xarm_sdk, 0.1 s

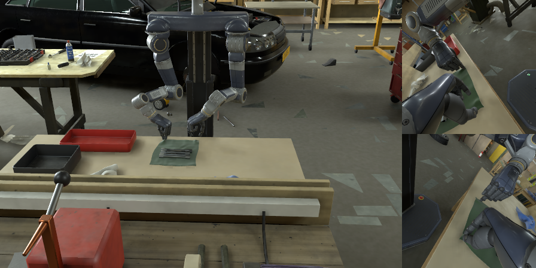R 295 -165 840, 0 0 -100, 3 100 0, 0, tips 15 40 125, 18 51 126, 6 45 62, -10 43 56, -22 41 51. L 302 -1 863, 0 0 -100, 3 100 0, 18, tips 15 -23 124, 15 -70 125, 7 -43 75, -10 -40 66, -21 -39 60. Base. Camera 2168 138 1744, -90 -5 -43, -5 100 -1
right.set_servo_cartesian([294.6, -165.3, 840.3, -179.9, 0.0, 178.4])
right.set_gripper_position(0)
right.move_thumb(15.0, 39.9, 125.0)
right.move_index(17.5, 50.8, 125.5)
right.move_middle(6.5, 44.9, 62.5)
right.move_ring(-10.2, 43.4, 55.8)
right.move_little(-21.7, 41.4, 50.8)
left.set_servo_cartesian([302.2, -0.6, 863.0, -179.8, -0.2, 178.2])
left.set_gripper_position(162)
left.move_thumb(15.1, -23.5, 124.2)
left.move_index(15.2, -70.1, 124.8)
left.move_middle(6.6, -43.4, 74.6)
left.move_ring(-9.6, -40.1, 66.1)
left.move_little(-21.3, -38.9, 59.6)
base.move(0.0, 0.0, 0.0)

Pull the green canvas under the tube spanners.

right.set_servo_cartesian([294.4, -165.4, 840.5, -179.9, 0.0, 178.3])
right.move_thumb(17.7, 63.1, 115.4)
right.move_index(20.8, 29.3, 115.5)
right.move_middle(6.5, 44.6, 63.1)
right.move_ring(-10.2, 43.1, 55.7)
right.move_little(-21.0, 40.6, 51.5)
left.set_servo_cartesian([301.7, -2.2, 858.6, -179.8, -0.2, 178.1])
left.set_gripper_position(82)
left.move_thumb(16.0, -32.5, 122.2)
left.move_index(16.1, -63.1, 123.9)
left.move_middle(6.6, -43.4, 72.6)
left.move_ring(-9.7, -40.0, 64.1)
left.move_little(-20.9, -38.7, 58.8)
base.move(0.0, 0.2, 0.0)
